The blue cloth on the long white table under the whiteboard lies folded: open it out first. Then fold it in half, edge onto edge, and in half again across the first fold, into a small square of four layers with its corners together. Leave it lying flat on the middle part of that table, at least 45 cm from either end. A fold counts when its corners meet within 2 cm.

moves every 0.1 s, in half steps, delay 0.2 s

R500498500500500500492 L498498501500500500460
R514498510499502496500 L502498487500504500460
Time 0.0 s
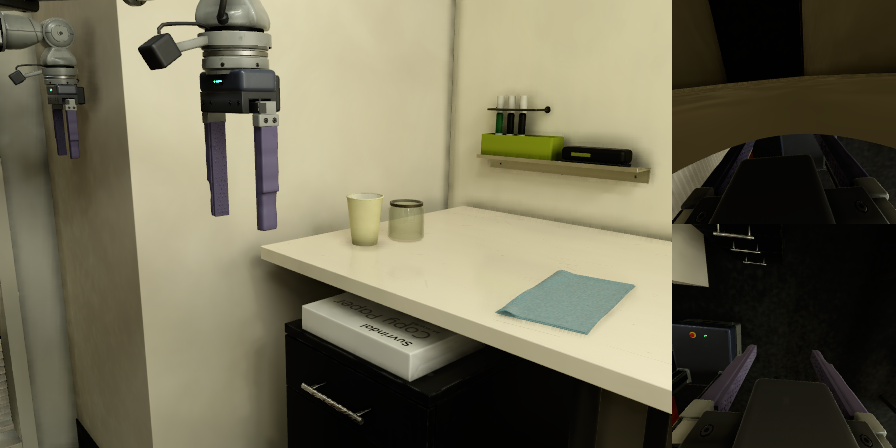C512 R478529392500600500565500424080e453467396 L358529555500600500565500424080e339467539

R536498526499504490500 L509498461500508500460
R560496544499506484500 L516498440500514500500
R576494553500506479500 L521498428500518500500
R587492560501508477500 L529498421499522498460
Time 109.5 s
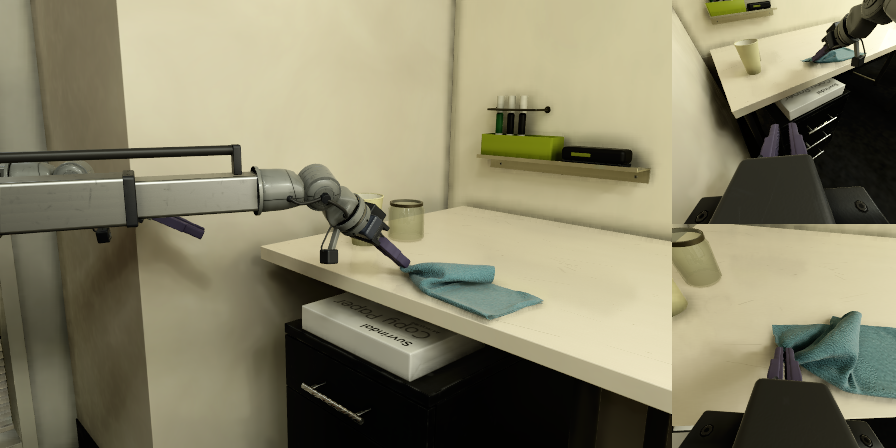C512 R534574505562565544558500419002e471534469 L437563518586547519522500402013e359534501

hold
R498496501500500500511
hold
hold
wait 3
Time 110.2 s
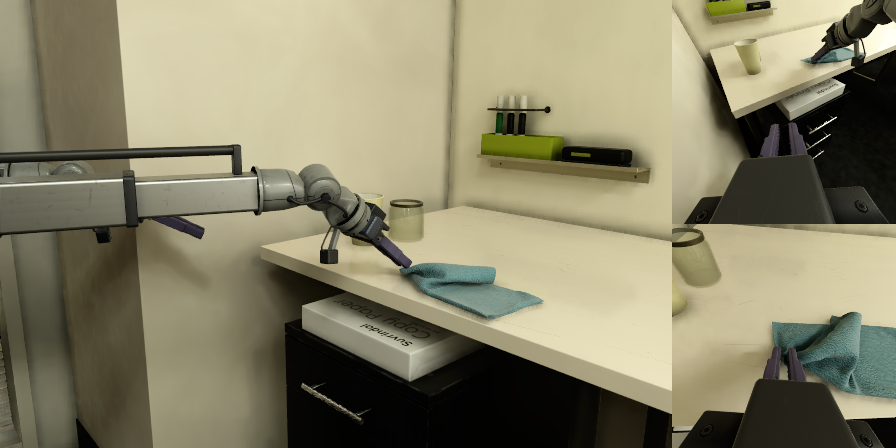C512 R534574505562565544558500419013e471534469 L437563518586547519522500402013e359534501

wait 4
R498498501
R494504506497500503500
R488510514496500506500
R484508522496500506500
R480502528
R478490530503500495500
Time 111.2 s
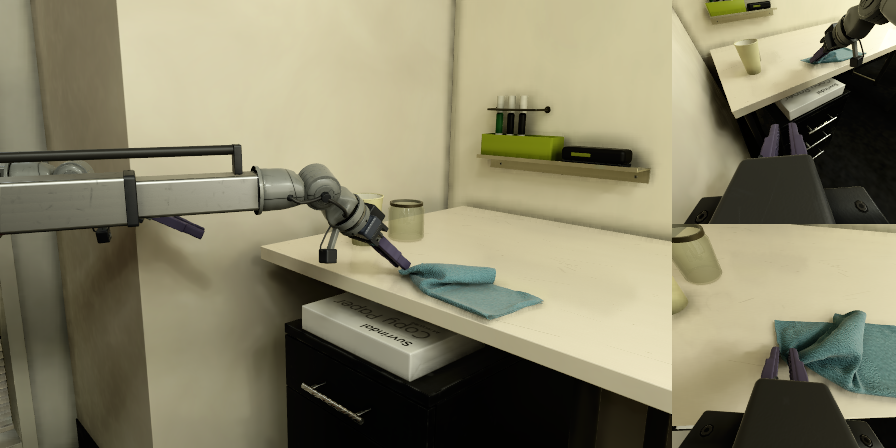C512 R532576506561567543558500419013e471534470 L437563518586547519522500402013e359534501

R481476525507500489500
R490460516513500481500
R506448506515504476500
R542448493516512478500
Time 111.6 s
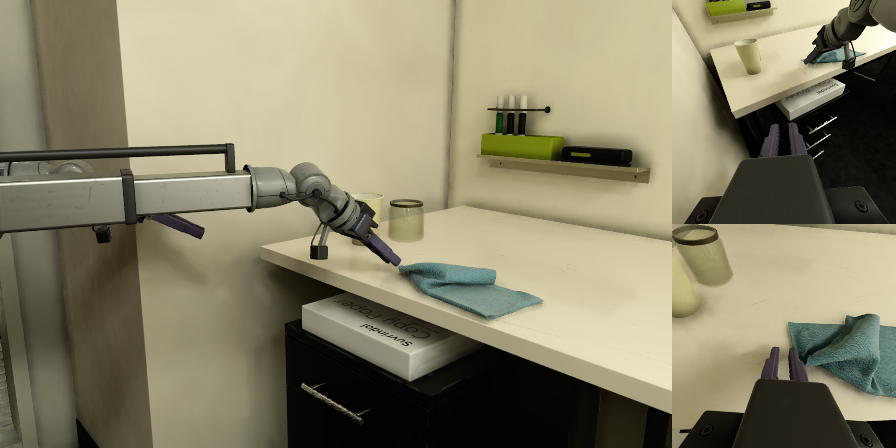C512 R529574512562565544558500419013e466534475 L437563518586547519522500402013e359534501

R574458482513520481500
R586472472507524489500
R578484468504524492500
R565492468501522497500
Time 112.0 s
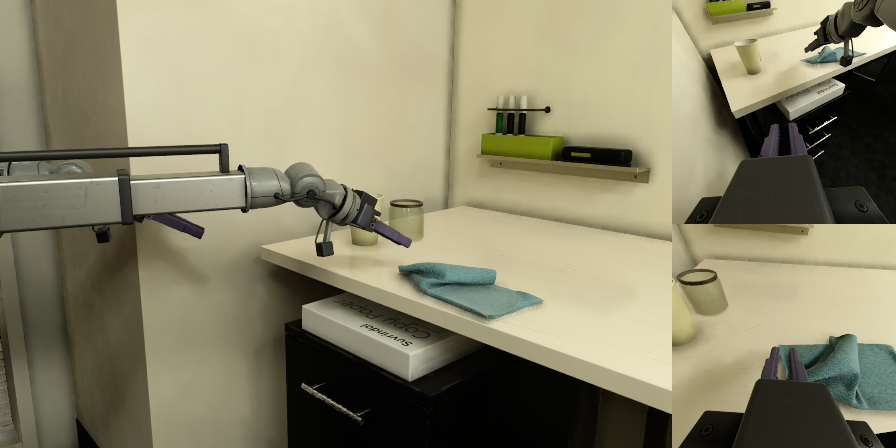C512 R539564510576549543549500413013e469534474 L437563518586547519522500402013e359534501

R551498471500518500500
R539502473499514503500
R530504476499512503500
R515502487
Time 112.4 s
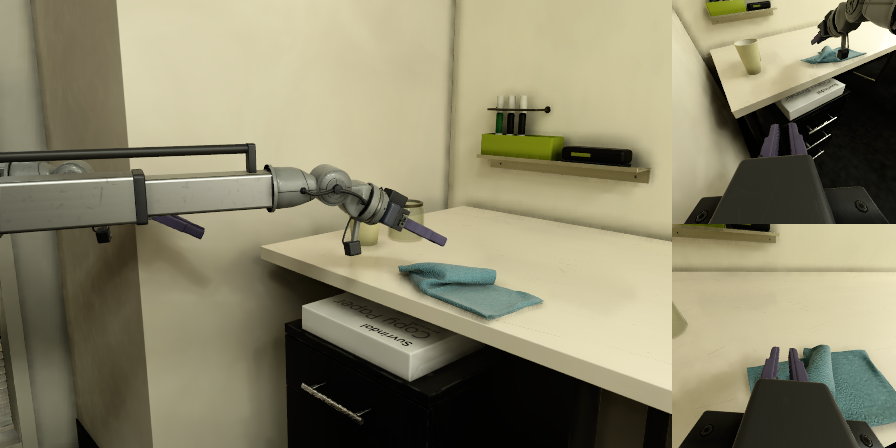C512 R551563504582547533537500407013e476534475 L437563518586547519522500402013e359534501

R503498497
hold
hold
hold
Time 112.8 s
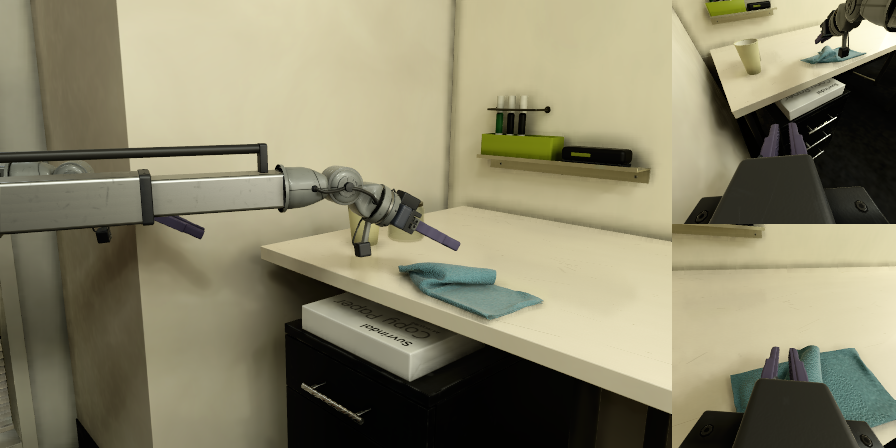C512 R555564501583549528532500405013e480534474 L437563518586547519522500402013e359534501

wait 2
R499498503
R499498503500502500500
hold
R498496501500500500500
hold
R507500502500502500500
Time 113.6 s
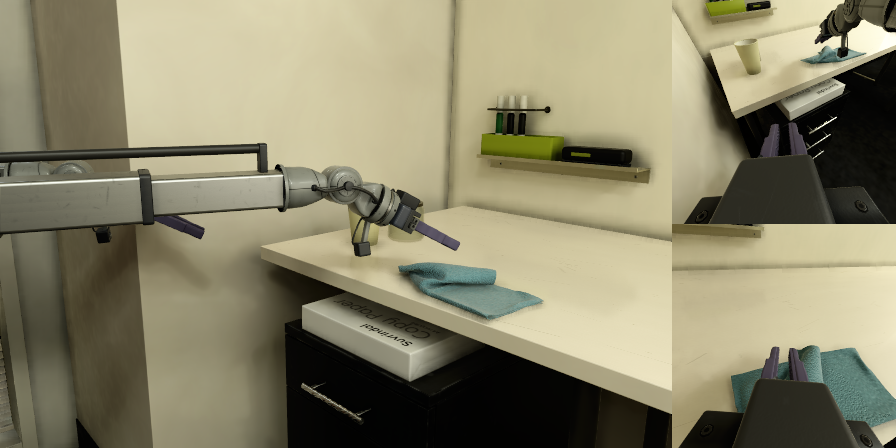C512 R555564501583549528532500405013e480534475 L437563518586547519522500402013e359534501

R523504507499506504500
R539514510496510508500
R549522509495512512500
R547530504495514518500
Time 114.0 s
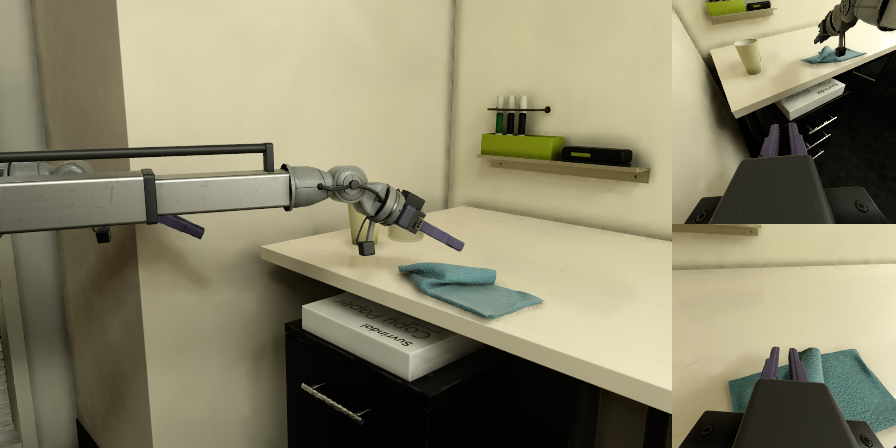C512 R559565502583550525529500404013e482534477 L437563518586547519522500402013e359534501

R539540496495514523500
R523540493495510523500
R510532493496506520500
R501522496497502516500
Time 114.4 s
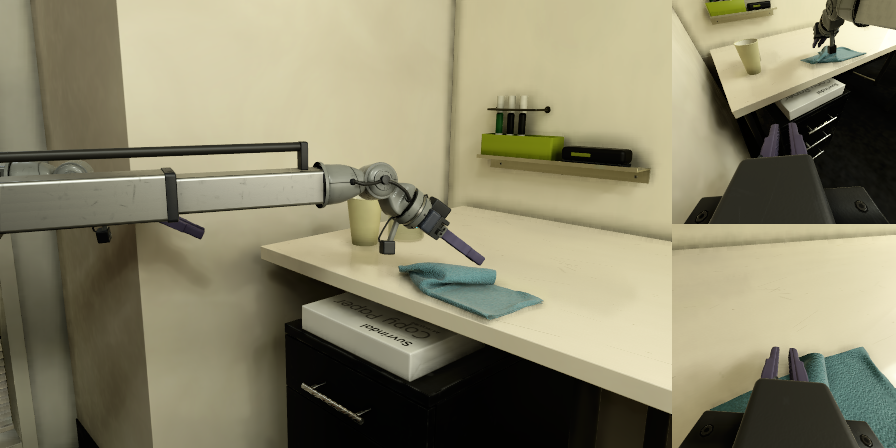C512 R568574502575564515519500402013e498534484 L437563518586547519522500402013e359534501

R497516499497500511500
R498508501498500507500
hold
R496498506
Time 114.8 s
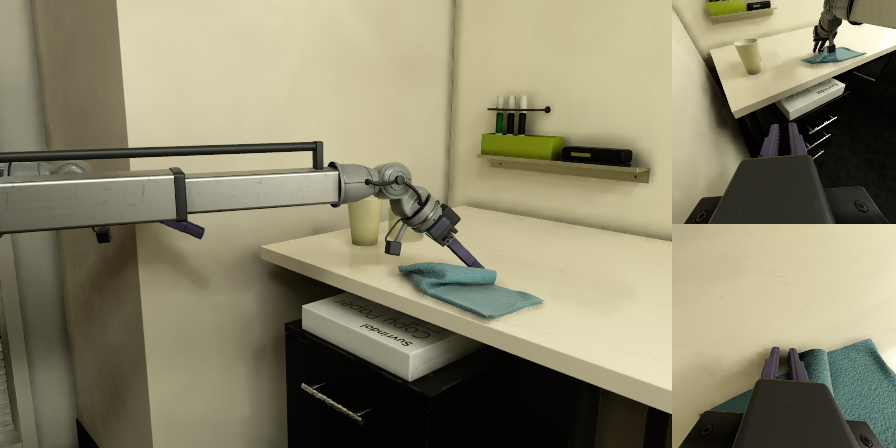C512 R569578501570571513518500402013e501534484 L437563518586547519522500402013e359534501

R489500512500498500500
R480500521500494500500
R474498529500490500500
R469498535500486500500
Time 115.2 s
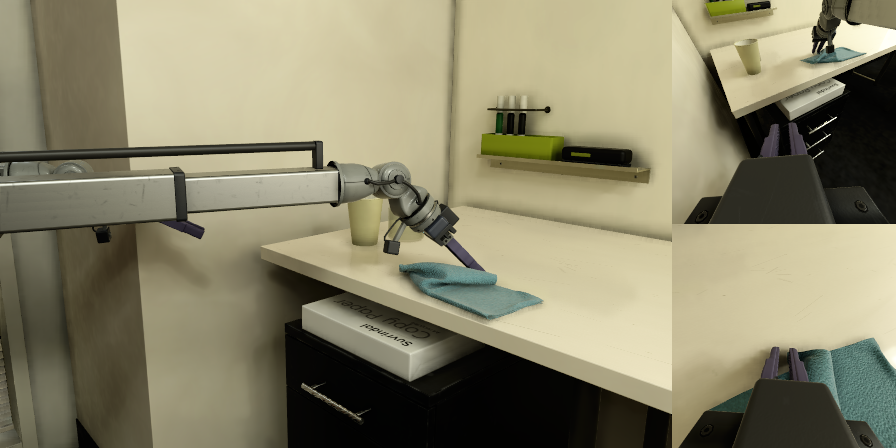C512 R567578503569571513519500402013e501533485 L437563518586546519522500402013e359533501

R466500536501482502500
R464498539501480502500
R464498539500480500500
R464498539500482500500
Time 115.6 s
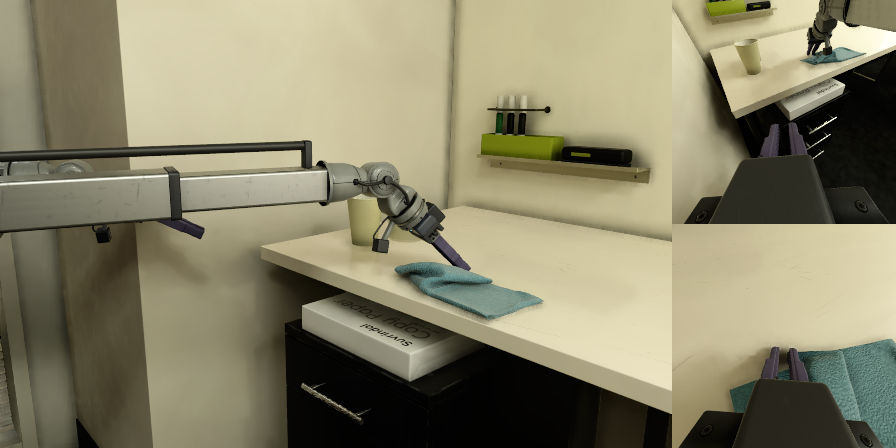C512 R560578510567571522531500405013e495533487 L437563518586546519522500402013e359533501

R467498536501484502500
R467498534501486502500
R467498534500486500500
R465498534500484500500
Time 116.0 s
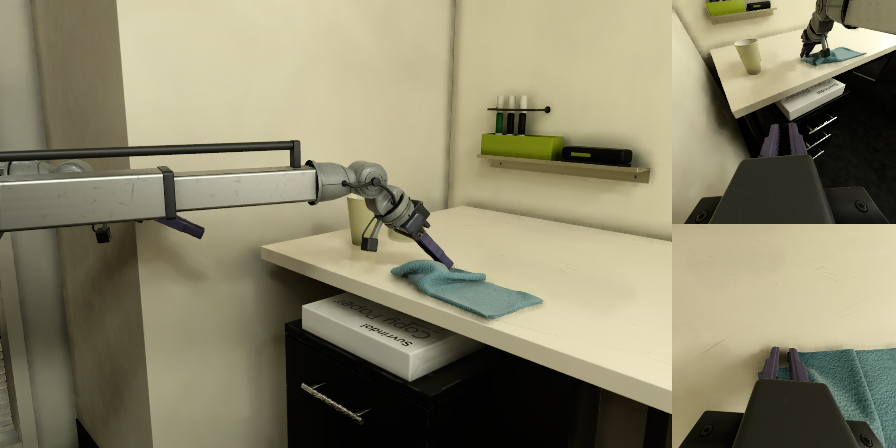C512 R554578518564571529542500409013e491534489 L437563518586546519522500402013e359534501

R469498533500486500500
R474490525503490497500
R484474516509494489500
R485458505512498479500
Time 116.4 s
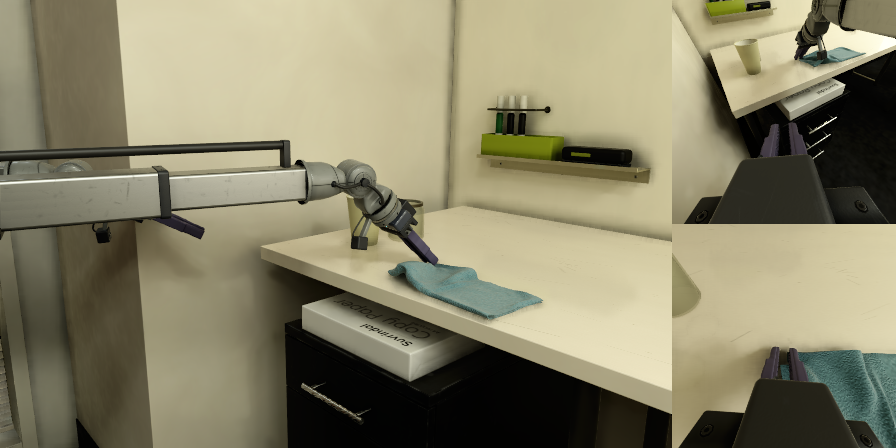C512 R548578523562571535550499413013e487534491 L437563518586546519522500402013e359534501

R471446501515498474500
R455448498513496477500
R445462493512496484500
R446476488507496489500
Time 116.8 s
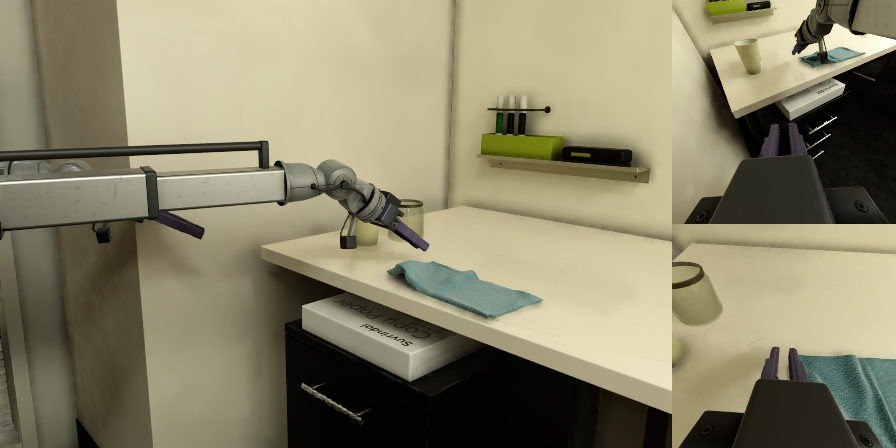C512 R543570525570558542552499414013e479534489 L437563518586547519522500402013e359534501

R452484488
R468492491501498497500
R485496499
hold
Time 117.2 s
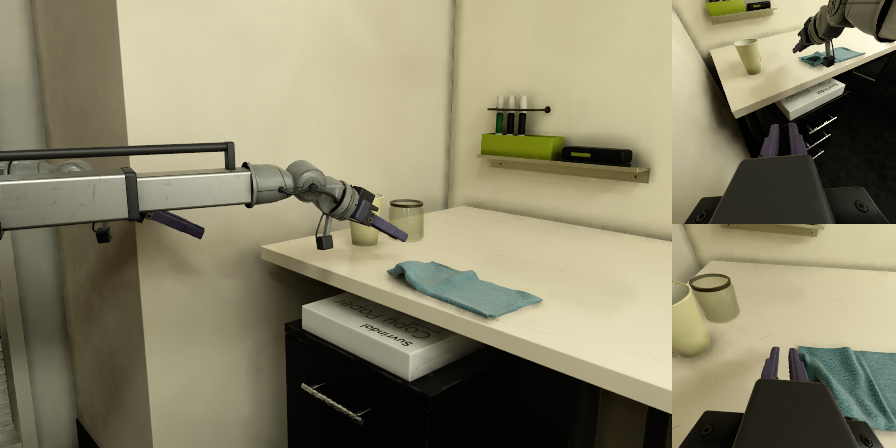C512 R532566522573551546554500416013e464534483 L437563518586546519522500402013e359534501

hold
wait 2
R499498498
hold
hold
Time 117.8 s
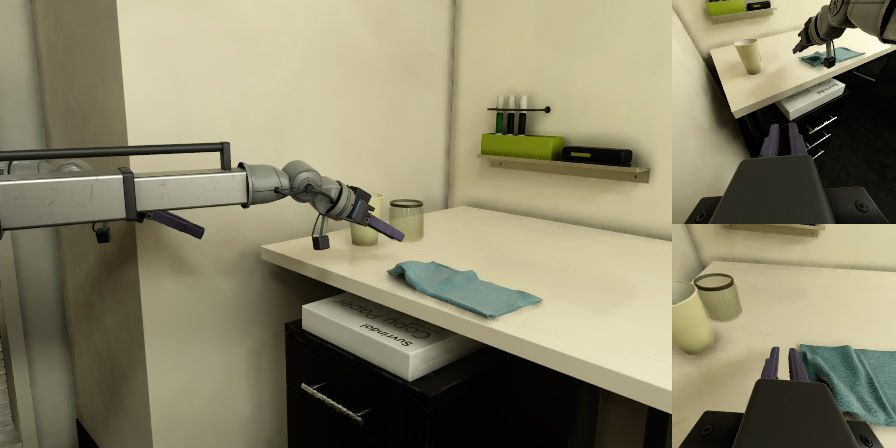C512 R532566522573551546554500416013e464534483 L437563518586547519522500402013e359534501

hold
R498506486497498503500
R499516471494494508500
R500526462492492513500
R500532462488490516500
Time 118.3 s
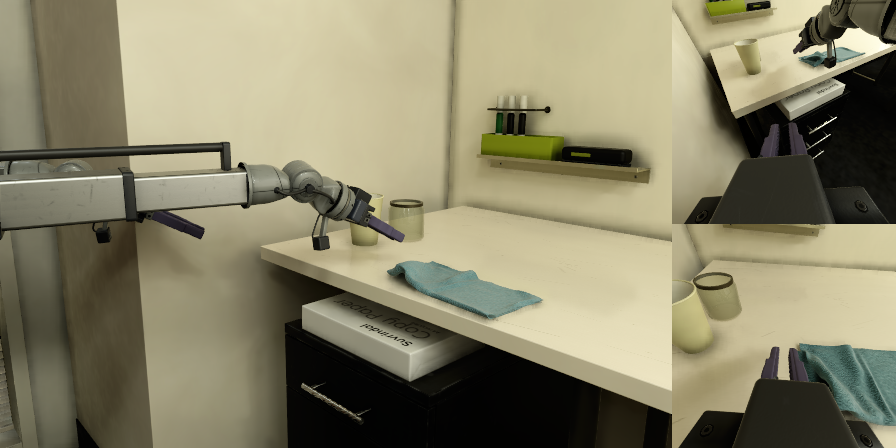C512 R532567520571553546555499416013e465534480 L437563518586547519522500402013e359534501

R498534469487488517500
R499530477488490516500
R496524489490494514500
R497518497493498511500
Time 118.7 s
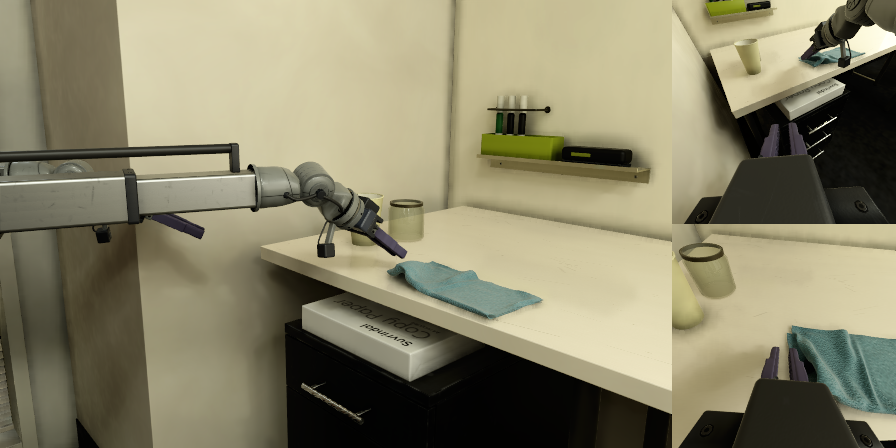C512 R532573513562563547560500420013e470534475 L437563518586547519522500402013e359534501

R499512498494500508500
R500510500496500506500
hold
R499500503498500501500
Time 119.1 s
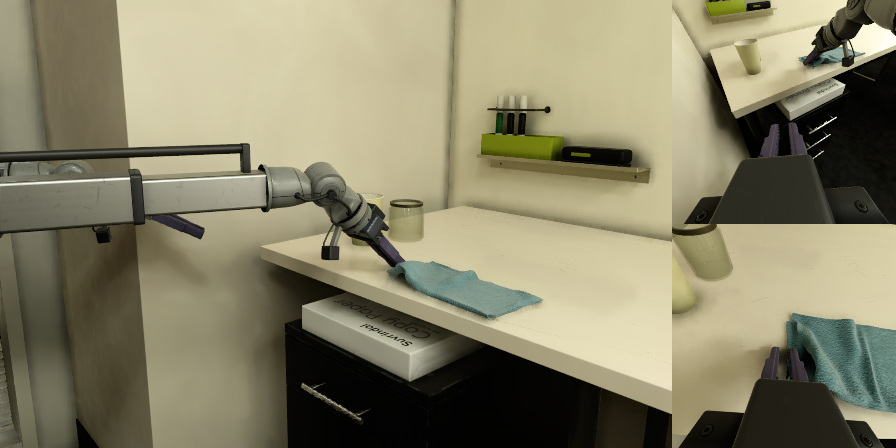C512 R532578512555570544562500422013e474534475 L437563518586547519522500402013e359534501

R500500506
R500500513500502500500
R501500516500506500500
R502500520500508500500
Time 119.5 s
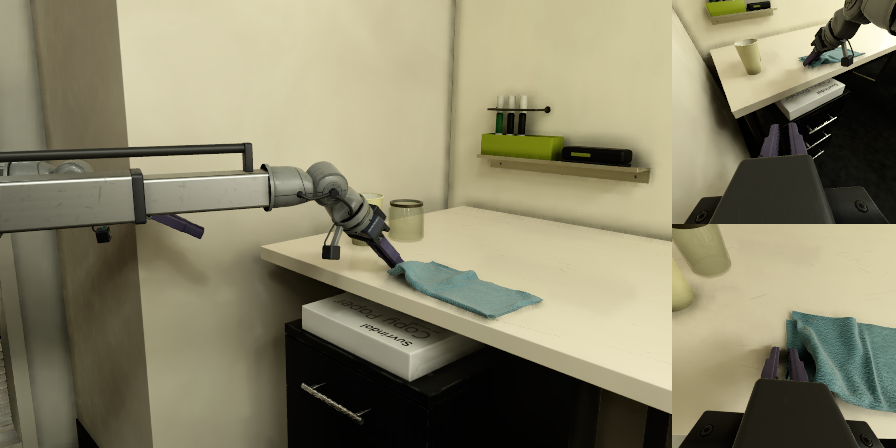C512 R532578512555571544562500422013e474533477 L437563518586546519522500402013e359533501

R503500522500512500500
R503500522500516500500
R502498520500516500500
R502494518503512497500
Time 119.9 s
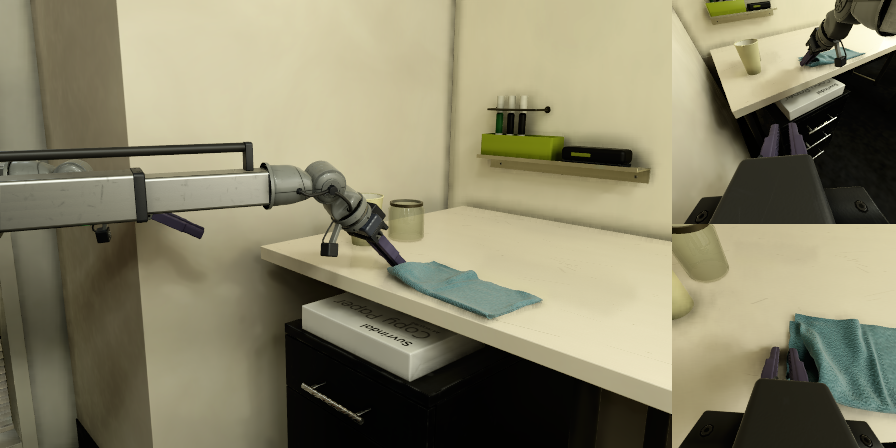C512 R533578516558571540557499418013e473533481 L437563518586546519522500402013e359533501

R501480515508508491500
R497466509512504484500
R488458508510502480500
R483460512510502480500
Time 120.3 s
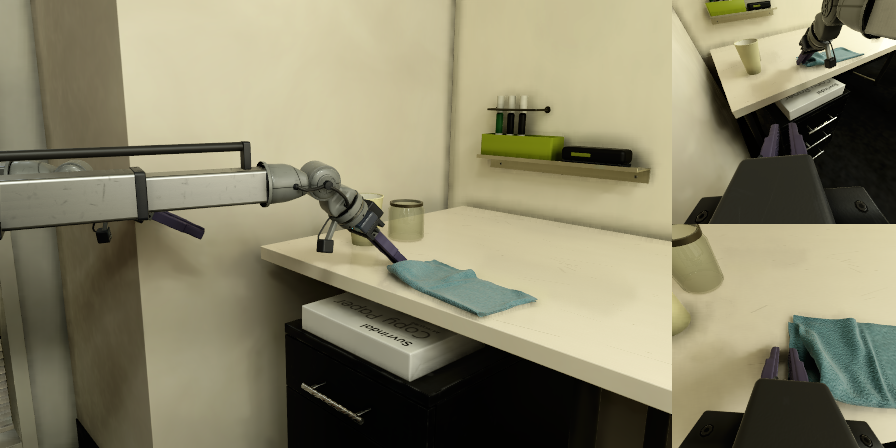C512 R533577519563569536550500413013e471534486 L437563518586547519522500402013e359534501

R480468515508502485500
R479476513505502490500
R486486509
hold
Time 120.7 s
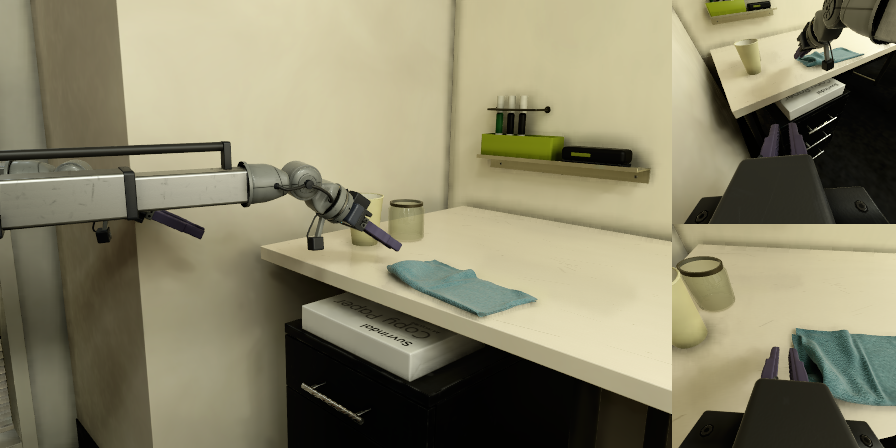C512 R530570521572557539548500413013e463534486 L437563518586546519522500402013e359534501

hold
hold
R497498499500504500500 L477518499497500509500
R497498497500510500500 L456538500494498521500
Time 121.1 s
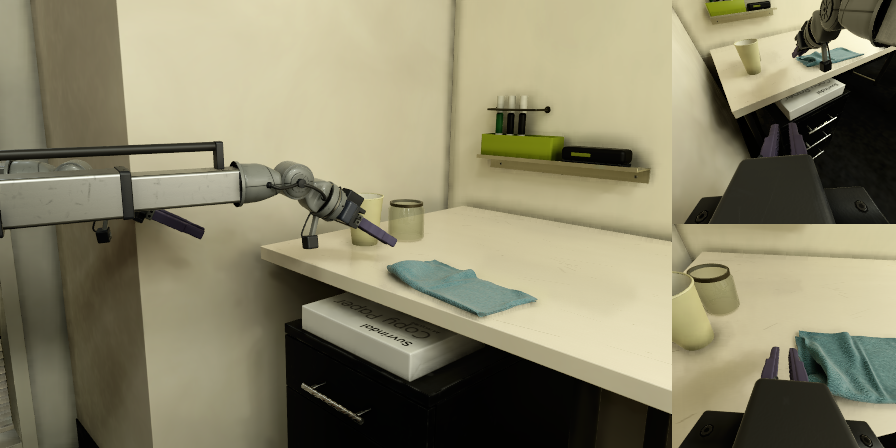C512 R529568522573555540548499412013e460534486 L437563518586547519522500402013e359534501

R497498497500516500500 L441552500493498530500
R499498496498522501500 L434556498491498532500
R501500496498528501500 L430556497492496534500
R503500495498532501500 L430554499492496534500
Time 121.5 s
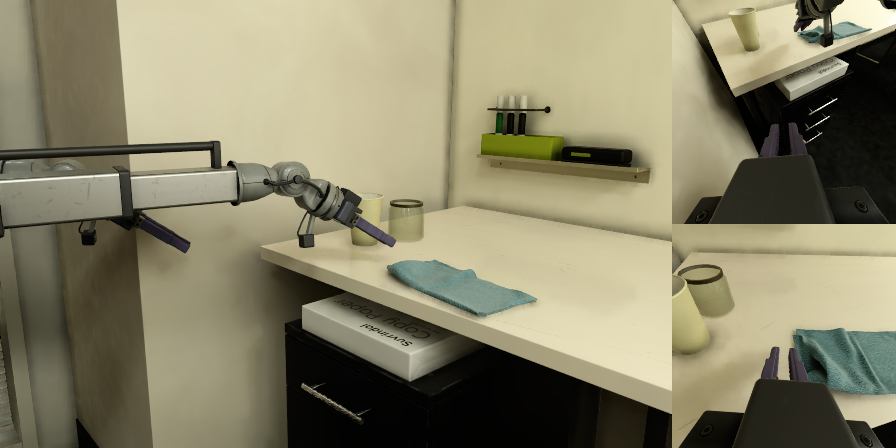C512 R528568522576555533540500408013e459534488 L428571518578560518523500403013e355534501

R504502492497534503500 L439548499491498532500
R506504492497538503500 L447540498492498528500
R504504492497538503500 L455530498495498523500
R506502492499538503500 L462522500495498518500
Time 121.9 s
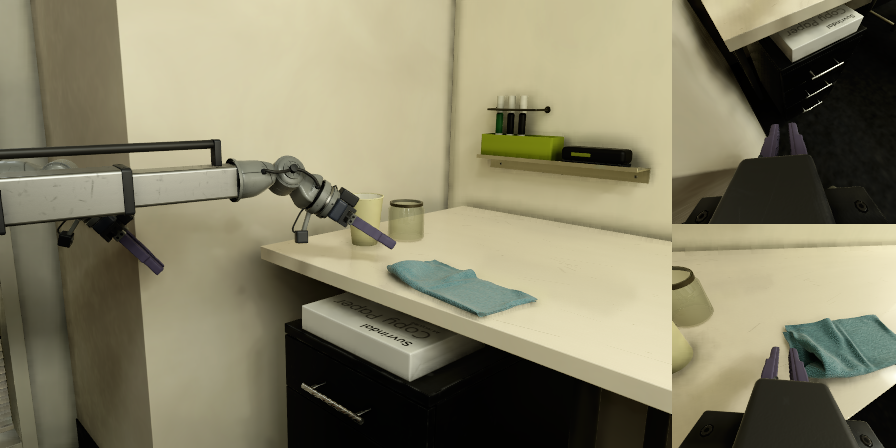C512 R529569520581557514518498402013e457534497 L414582518561577515525500403013e352534502

R506504492499538503500 L473516500496498514500
R506504492499538504500 L479512500497500511500
R506506492499536504500 L485506501498500507500
R506506492499536504500 L491504499499500504500
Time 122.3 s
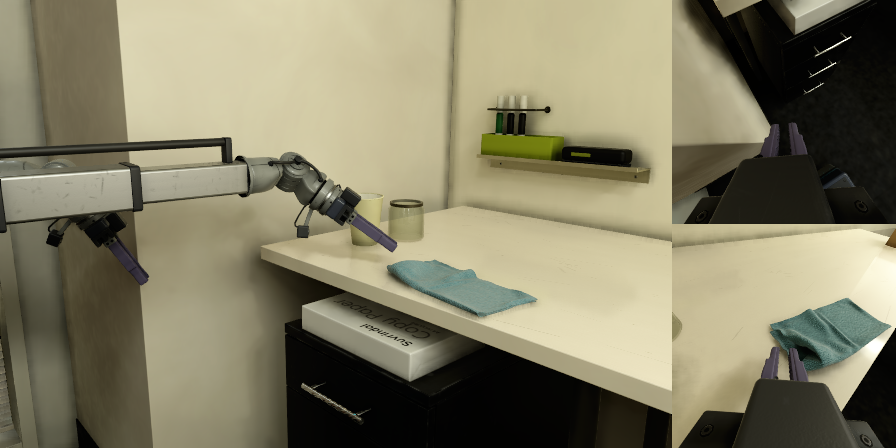C512 R530571519580559490490497401013e459534509 L407587517551585514526500403013e351534502

R506506492499536504500 L496500499
R506508492500536506500
R506510492501536508500
R508512493502534508500
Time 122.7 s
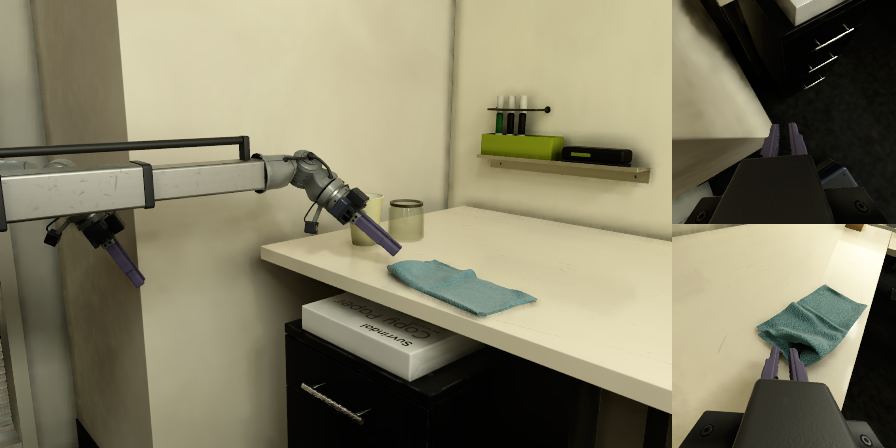C512 R532573517571562467461496408013e467534522 L405588517549586513526500403013e351534503

R511514490505528509500
R513516487506518511500
R511514488505508509500
R508510493504502507500
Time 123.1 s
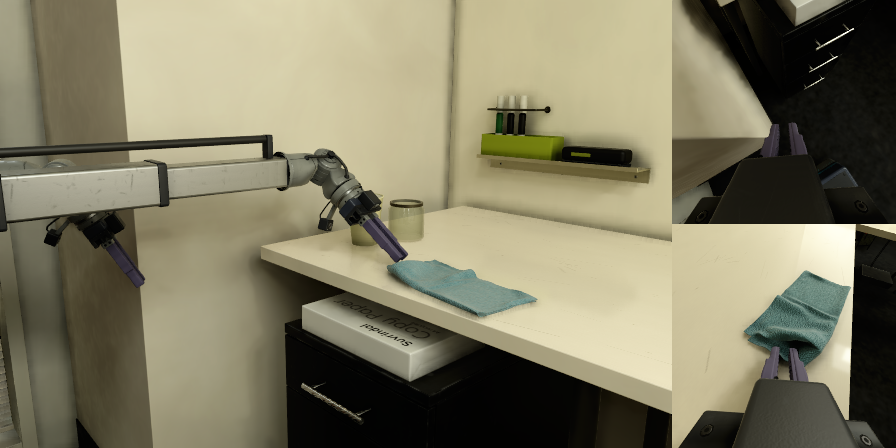C512 R534575515560567456445495417013e475534528 L405588518549586513526500403013e351534503

R506506494504500505500
R504504494
hold
hold
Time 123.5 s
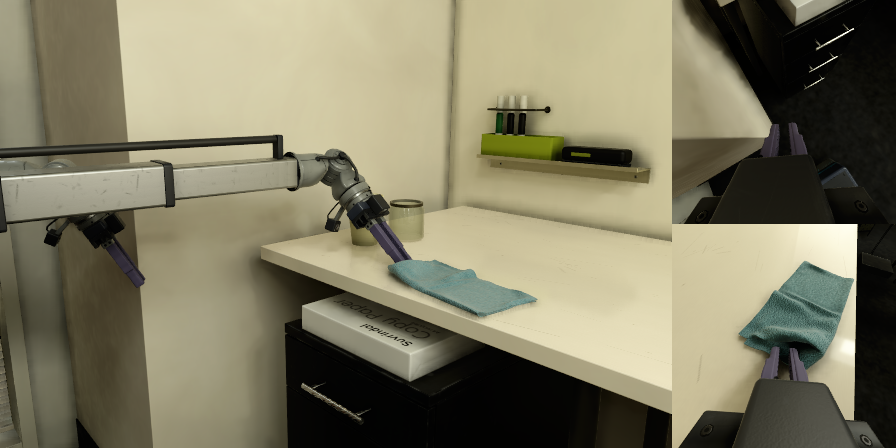C512 R536578513556571457443495418013e480534526 L405588517549586513526500403013e351534503

hold
R500498500500500500540
R500498500500500500540
R500498500500500500540
R498498501500500500540
R499500503500498500533
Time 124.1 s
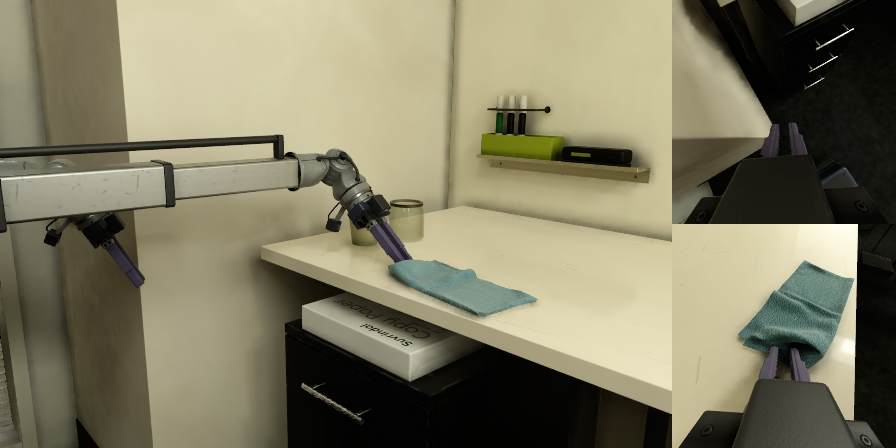C512 R536578513556571457443495418021e480534526 L405588517549586513526500403013e351534503

R501500502
hold
hold
hold
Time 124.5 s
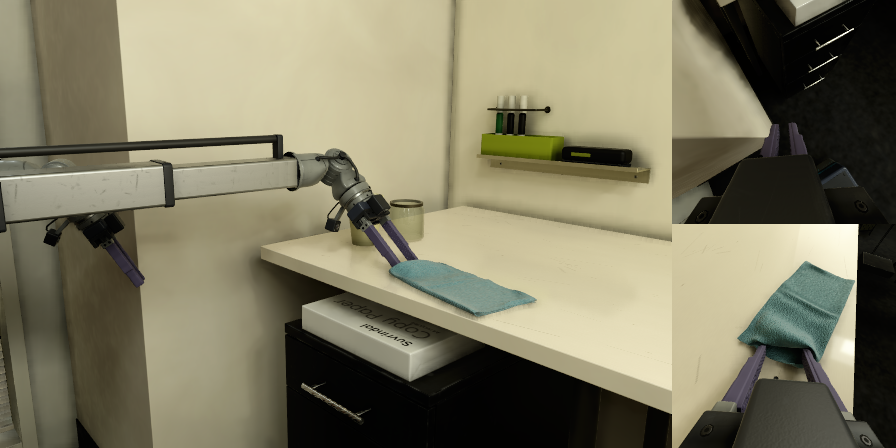C512 R536578513556571457444495418055e480533525 L405588517549586513526500403013e351533503

hold
R498500501
hold
R496500499
R495500497
R493500498
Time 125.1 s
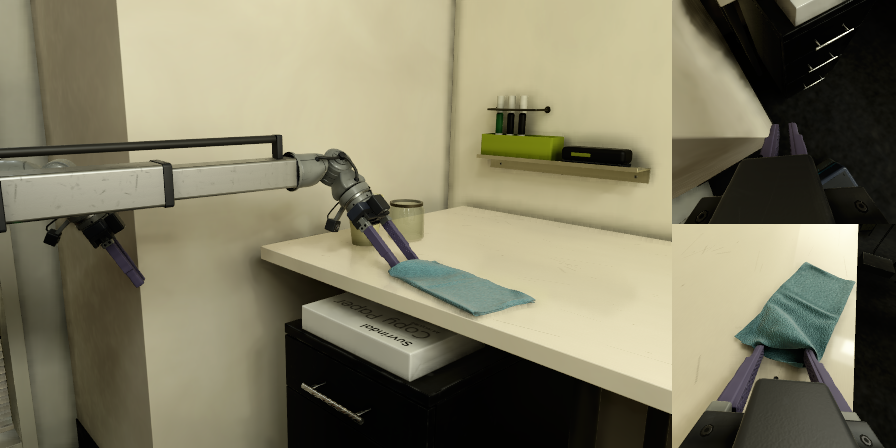C512 R536578513557570457444495418058e480534525 L405588517549586513526500403013e351534503

R493500498
R493500498
R495500497
R495500497
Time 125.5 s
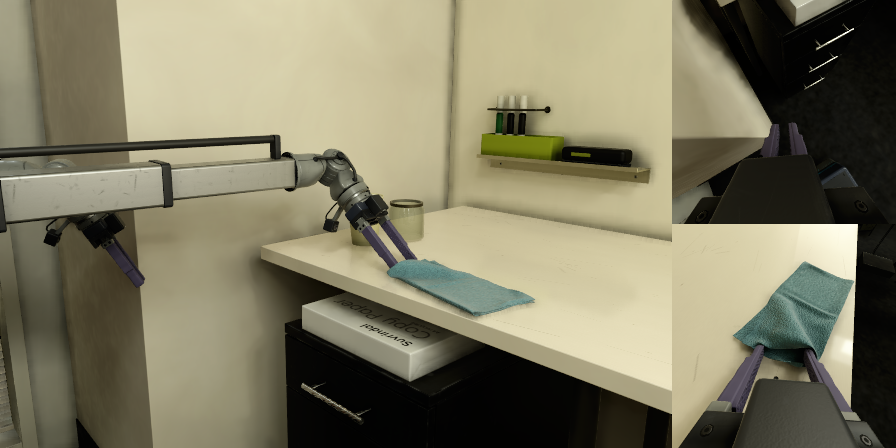C512 R535578512557570457444496418059e479534525 L405588517549586513526500403013e351534503

R493500498
R491498499500502500500
R490494501499502498500
R486486509496500493500
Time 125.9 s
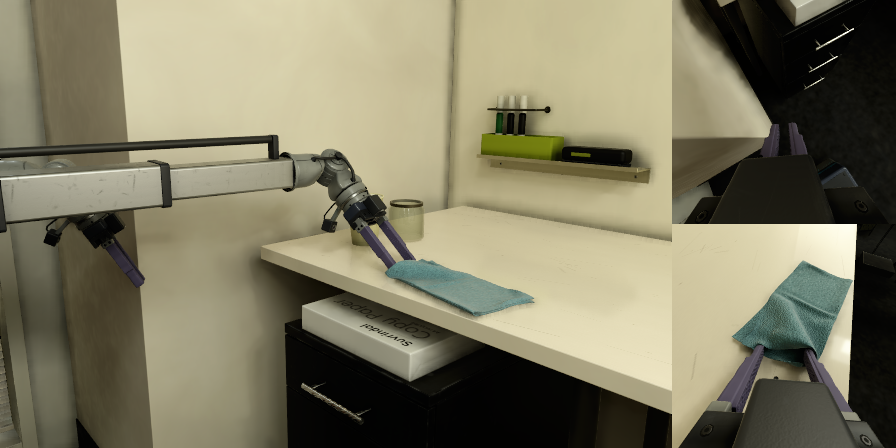C512 R534578512557570457444496418059e478534524 L405588517549586513526500403013e351534503

R478474518494498487500
R474468525494490483500
R473466528496480480500
R478468522496472482500
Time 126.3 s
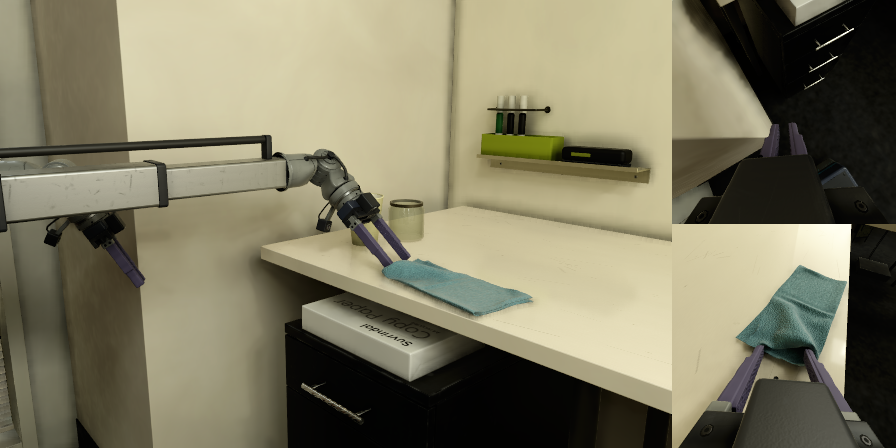C512 R531575514560567456443497418059e473534527 L405588517549586513526500403013e351534503

R484472516496468487500
R489478512497464490500
R494484508498464492500
R495488504498468494500
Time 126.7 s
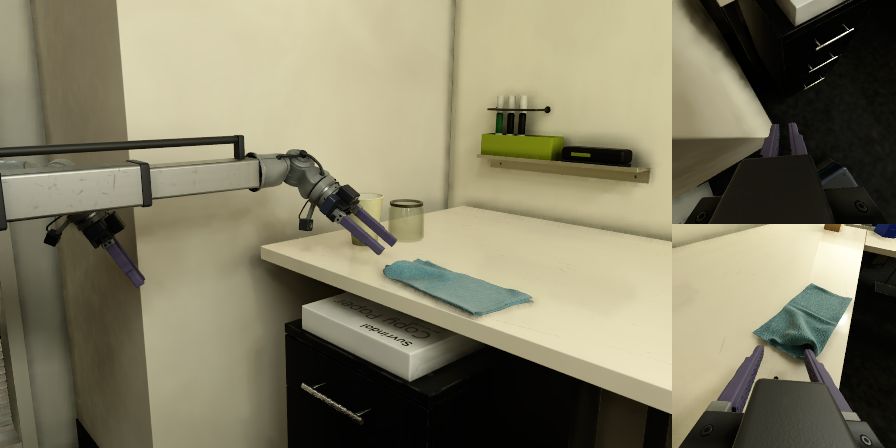C512 R527569519576556468462500408059e458534522 L405588517549586513526500403013e351534503

R497490503499472496500
R498494501499476498500
R500494500501478497500
R498496501502486499500
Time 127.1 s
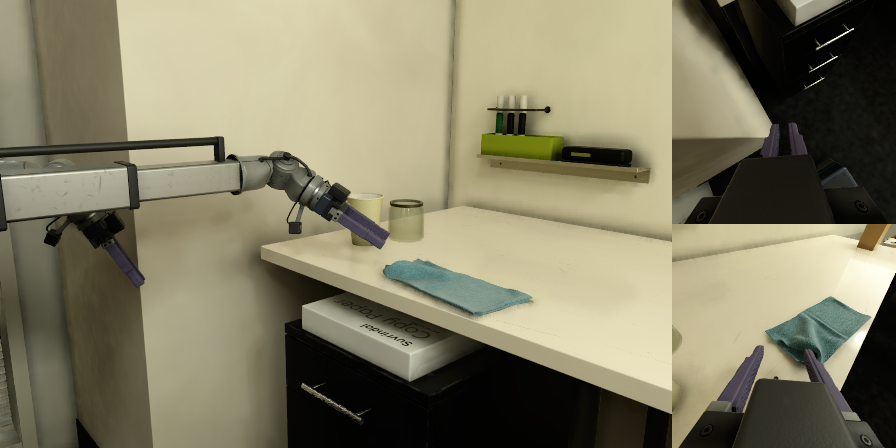C512 R526567520583554484481500402059e454534515 L405588517549586513526500403013e351534503

R498496501500494500500
hold
hold
R498498501500500500500
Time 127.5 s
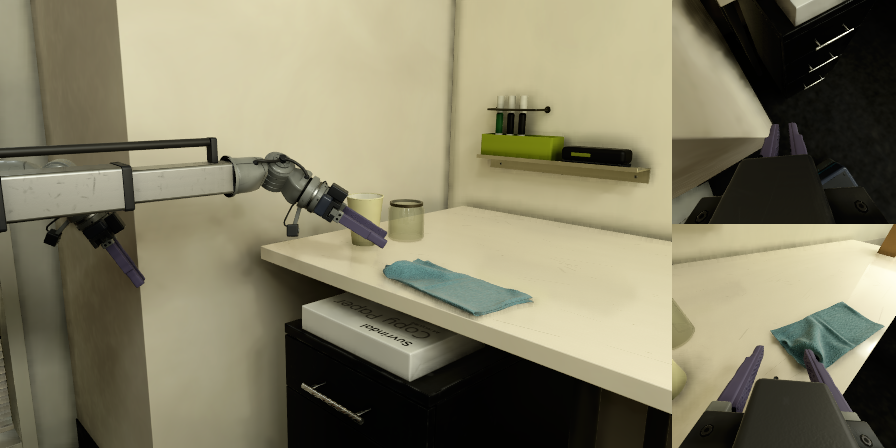C512 R526567520585553494492500400059e452534509 L405588517549586513526500403013e351534503

hold
R499498498498500501497
R499498496492500501496
R501498496482498502500
R501498496474496504500
R500498494470496505497
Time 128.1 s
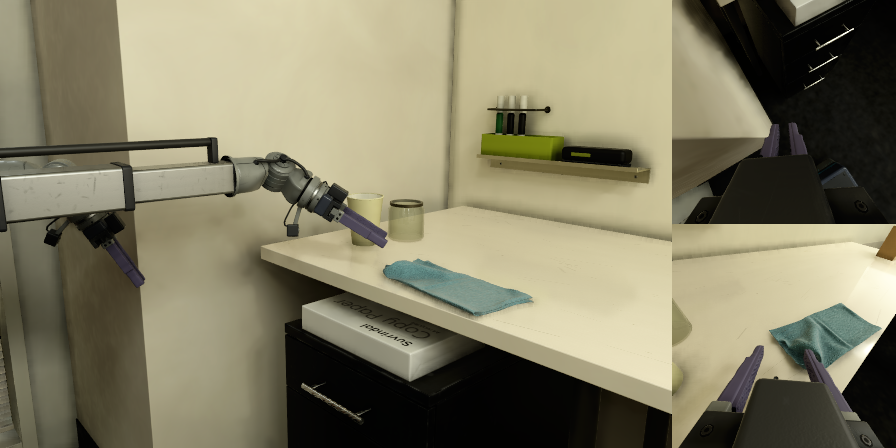C512 R526567519584553491493493400055e453534510 L405588517549586513526500403013e351534503

R499498492466496507500
R499498492463496508497
R501500491463496510500
R501500491464498512497
